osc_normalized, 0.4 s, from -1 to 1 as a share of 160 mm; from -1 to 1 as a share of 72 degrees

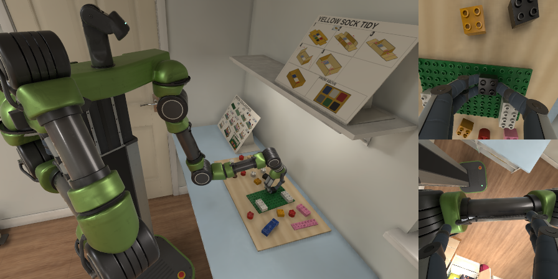R 248 -232 1394, 0 0 -100, 100 0 0, 126, tips 0 -75 146, 12 74 147, -12 74 147. L 424 594 822, -3 -5 -100, 46 88 -6, 25, tips 0 21 144, 12 -22 146, -12 -22 146. Base. Camera 726 -324 1699, -54 65 -54, 76 65 2

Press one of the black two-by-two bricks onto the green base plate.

[-0.001, -0.003, 0.000, 0.000, 0.000, 0.000, -1.00, 0.000, 0.000, 0.000, 0.000, 0.000, 0.000, 0.000, 0.000, 0.000, 0.003, -0.004, -0.069, 0.000, 0.000, 0.000, 0.83, 0.000, 0.000, 0.000, 0.000, 0.000, 0.000, 0.000, 0.000, 0.000, 0.000, 0.000, 0.000]
